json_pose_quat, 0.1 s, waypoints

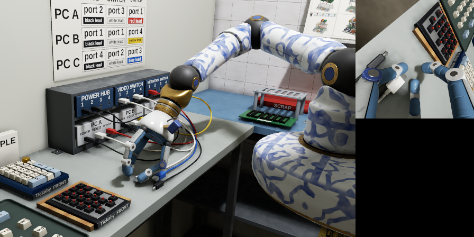R 423 290 31, 7 65 -75, 90 28 33, 27, tips 0 -22 147, 18 11 147, -19 11 146. Base. Camera -35 862 383, 50 -82 -29, -84 -54 6
{"arm": {"position": [0.423, 0.290, 0.031], "rotation": [0.158, -0.514, -0.783, -0.314], "gripper": 0.027, "thumb": [0.000, -0.022, 0.147], "index": [0.018, 0.011, 0.147], "middle": [-0.019, 0.011, 0.146]}, "base": [0.000, 0.000, 0.000]}

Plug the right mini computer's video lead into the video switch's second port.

{"arm": {"position": [0.423, 0.290, 0.026], "rotation": [0.157, -0.514, -0.782, -0.315], "index": [0.019, 0.011, 0.147], "middle": [-0.018, 0.011, 0.147]}}
